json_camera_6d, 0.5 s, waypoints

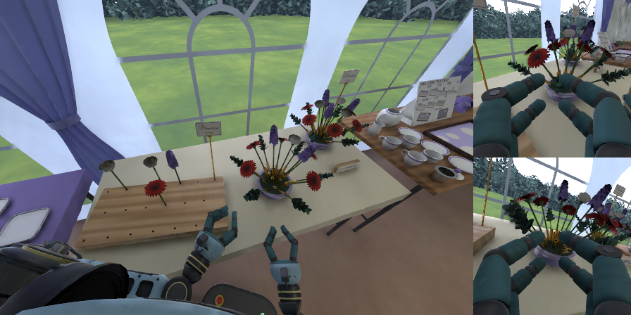R 138 242 513, -2 -80 60, 95 -19 -23, 16, tips 19 -16 131, 19 16 131, -19 16 131, -19 -16 131. L -23 183 501, 52 -62 59, 85 38 -36, 16, tips 19 16 131, 19 -16 131, -19 -16 131, -19 16 131. Base. Camera 682, 0 -69 -72
{"right": {"position": [0.138, 0.242, 0.513], "rotation": [-0.297, -0.570, -0.766, 0.955, -0.194, -0.226], "gripper": 0.016, "thumb": [0.019, -0.016, 0.131], "index": [0.019, 0.016, 0.131], "middle": [-0.019, 0.016, 0.131], "ring": [-0.019, -0.016, 0.131]}, "left": {"position": [-0.023, 0.183, 0.501], "rotation": [0.003, -0.692, -0.721, 0.855, 0.376, -0.358], "gripper": 0.016, "thumb": [0.019, 0.016, 0.131], "index": [0.019, -0.016, 0.131], "middle": [-0.019, -0.016, 0.131], "ring": [-0.019, 0.016, 0.131]}, "base": [0.000, 0.000, 0.000]}

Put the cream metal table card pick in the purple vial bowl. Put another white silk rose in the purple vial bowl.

{"right": {"position": [0.137, 0.242, 0.514], "rotation": [-0.297, -0.569, -0.767, 0.955, -0.193, -0.226], "gripper": 0.015, "thumb": [0.019, -0.017, 0.131], "index": [0.019, 0.015, 0.131], "middle": [-0.019, 0.016, 0.131], "ring": [-0.019, -0.016, 0.131]}, "left": {"position": [-0.051, 0.217, 0.497], "rotation": [0.001, -0.654, -0.757, 0.816, 0.437, -0.377], "gripper": 0.015, "thumb": [0.019, 0.016, 0.131], "index": [0.019, -0.015, 0.131], "middle": [-0.019, -0.016, 0.131], "ring": [-0.019, 0.015, 0.131]}, "base": [0.000, 0.000, 0.000]}
